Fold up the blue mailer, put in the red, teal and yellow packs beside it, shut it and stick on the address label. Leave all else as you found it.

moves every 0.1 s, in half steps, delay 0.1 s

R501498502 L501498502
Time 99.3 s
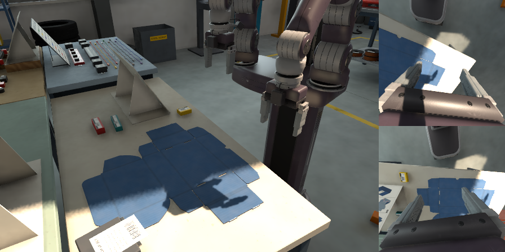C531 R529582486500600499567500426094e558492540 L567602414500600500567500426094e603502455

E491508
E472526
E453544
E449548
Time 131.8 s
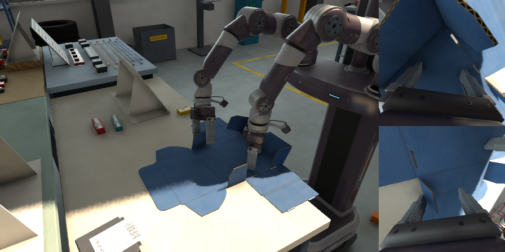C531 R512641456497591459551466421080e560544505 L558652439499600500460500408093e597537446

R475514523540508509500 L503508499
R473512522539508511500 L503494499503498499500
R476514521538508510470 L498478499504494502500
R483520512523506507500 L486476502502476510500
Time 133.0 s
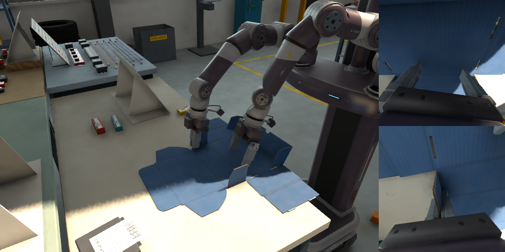C531 R504649461488599493546500411006e560555498 L542648438469594488530497405094e599535450

L478516495499474515500
L487522495
L495520497499496502500
L499516497
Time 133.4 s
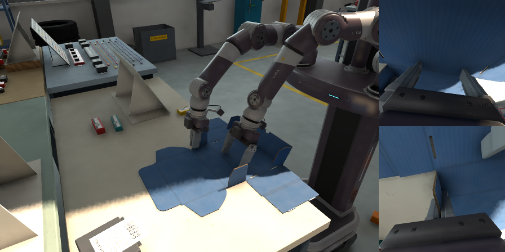C531 R504649461487599493546500411006e560555498 L538650438464591481546500411094e600541453

hold
L501516498
hold
R504498500501500498504
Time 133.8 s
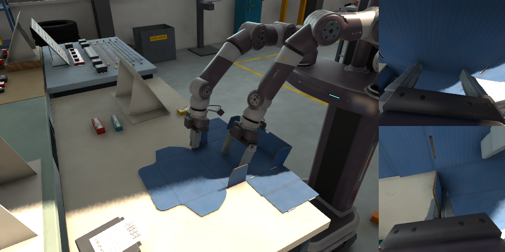C531 R504649461487599493546500411006e560556498 L538650438464591481546500411094e600542453

R508488502500500500500
R515478505
R523468512500500500500
R530462515500500500504
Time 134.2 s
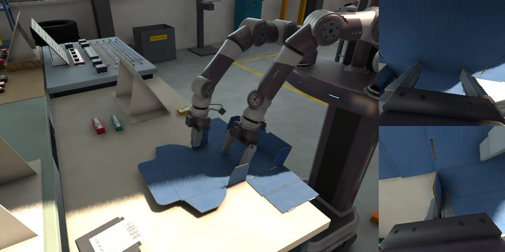C531 R505647462485599492545500411007e561553498 L538650438464591481546500411094e600542453

R537462516499498502500
R540464518499500502500
R546472521500500500500
R546480519499498502500
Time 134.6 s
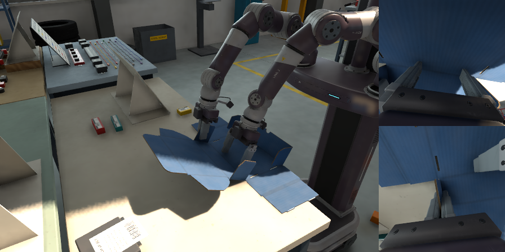C531 R512641466482598491545500411007e565540500 L538650438463591482545501411094e601541452

R548488520499498502500
R548496520500498500500
R546502519500498500500
R543508517
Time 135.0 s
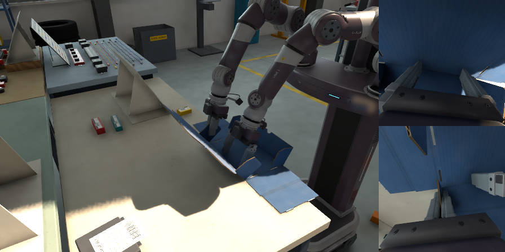C531 R521641470479597489545500411007e569532501 L538650438464592482545500411094e600541452

R536514514
R532518512
R523516507
hold
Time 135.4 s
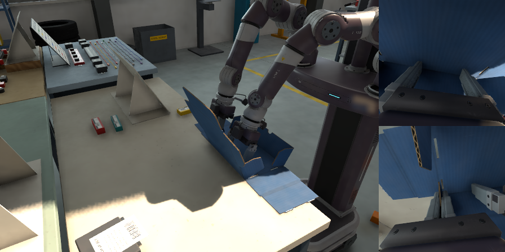C531 R526643473478597489545500411007e571530502 L538650438464591481546500411094e600542453

hold
hold
R512514504502498501500
R517520506500498504500
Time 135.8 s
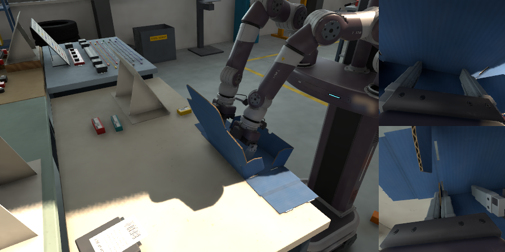C531 R527643473478597489545500411007e571530502 L538650438464591481546500411094e600542453

R517524506499498506500
R515522505500498504500
R513518502
hold
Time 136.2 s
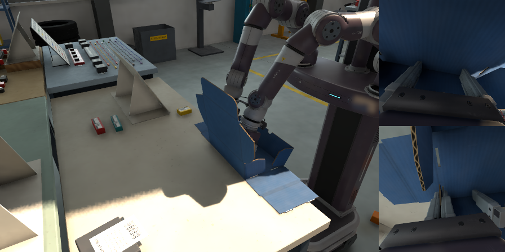C531 R529646474473595486545500411007e572531502 L538650438464591481546500411094e600542453

hold
hold
R509516500501498498490
R511520501 L500510496500500500500
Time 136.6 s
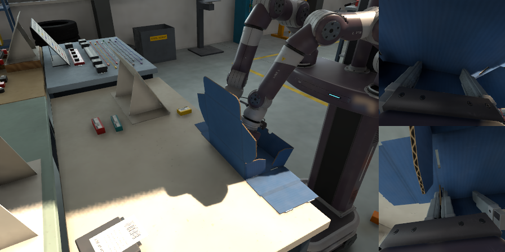C531 R530646474473595487545500411007e572531502 L538650438464591481546500411094e600542453

L515488501500506500500
L535458506500512500481
R502516496504496496500 L540424505498506504500
R497514496504494496500 L542410497496498507500
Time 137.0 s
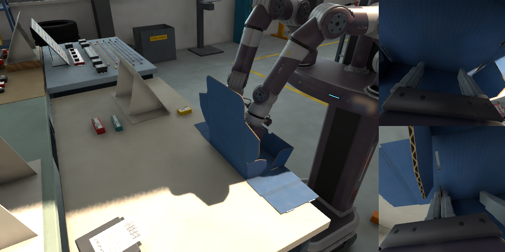C531 R530647474473595486545500411006e573531502 L543644439462591483541500409075e604537453

R492514494504492497500 L547422474496494507500
R490514493503492499500 L554444451496494507500
L558472431497496505500
R500514500 L558496422496500504500
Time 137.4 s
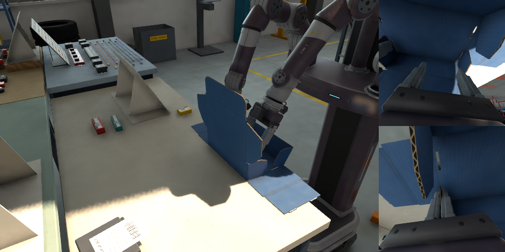C531 R528647473473595485549500413006e571532501 L553629433457588479545501410075e619525452

L558526444496500504500
L556548474496500504500
L541548494496500503500
L525536504
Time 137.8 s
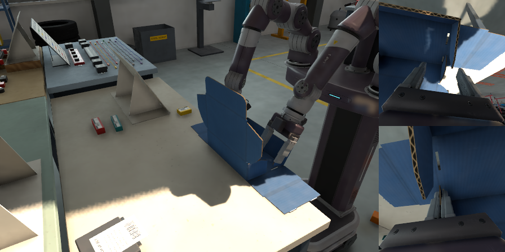C531 R528647472473595485549500413006e571532501 L565636423454586478544501410075e632531448

L519528507
L518528509497498501500
L516528508
L511530505501500503500
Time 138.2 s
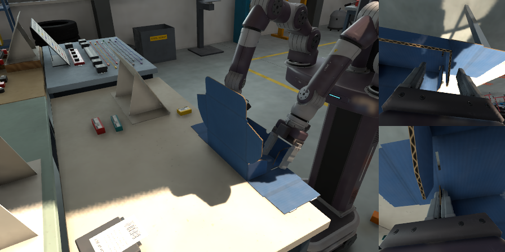C531 R528647473473595485549500413006e571532501 L569642425454585476545499411075e637537449

L502532501
L486524493e471514490
L467510486499500502475e463506486
L460502482
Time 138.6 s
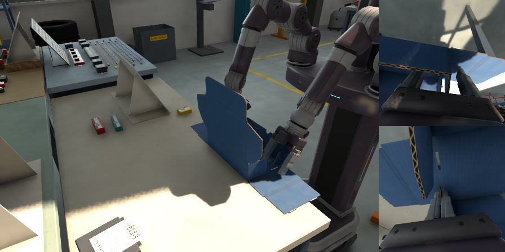C531 R528647473473595485550500413006e571532501 L568647424453585476545500411075e632540448

L464502482500500500460
L468502484500500500460
L472502488500500500460
L483502494500500500474
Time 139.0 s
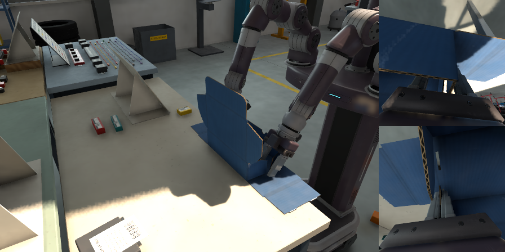C531 R528647473473595485550500413006e570532501 L560648420453585476545500411039e625541445

hold
L498500499
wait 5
L498500499
L496502498
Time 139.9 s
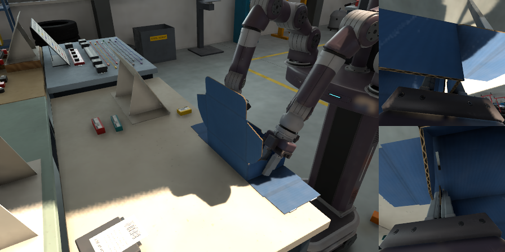C531 R528647472473595485550500413006e570532501 L559648420453585476545500411029e623542445

hold
hold
L500500500
R499516502501500503500 L504500502500498500500
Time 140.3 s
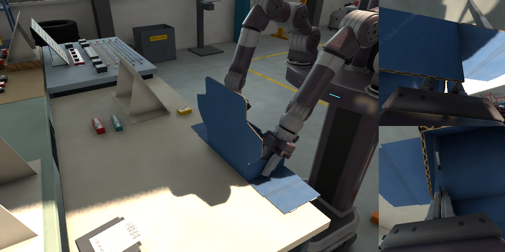C531 R528647472473595485550500413006e570532501 L559649420453585476545500411029e623542444

R502518501496500507500 L507500504499496502478
R505518503496500507500 L507502504
L504504504
L503504504500500500500
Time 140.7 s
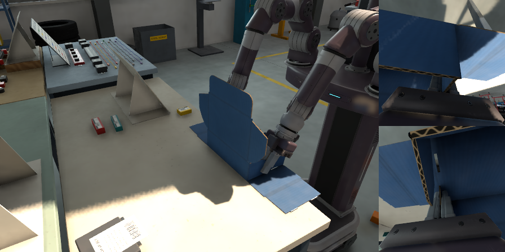C531 R527648472468593482550500413006e574535504 L560648420453585475547500412007e623541445

L501504503
L501504503500500500497
hold
hold
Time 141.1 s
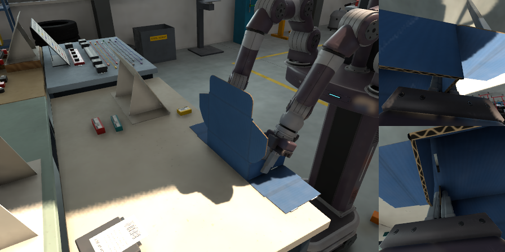C531 R527648472468593482550500413006e575535504 L560648420453585475547499412007e623541445

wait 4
R504506506506502492524e493504496
R505496507513506479500
R512468506513508475500
R523432512504504484500
